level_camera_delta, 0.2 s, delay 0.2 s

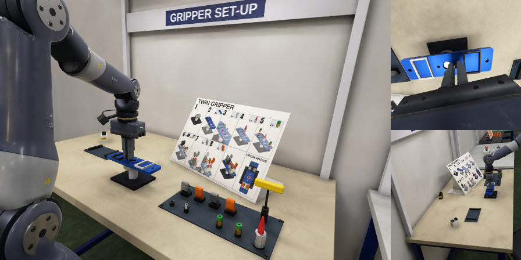R -216 285 692, 0 100 0, -91 0 41, 8. Base. Camera 373, 1 26 97, 100 -5 0

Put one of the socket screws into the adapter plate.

R499504500500566499492
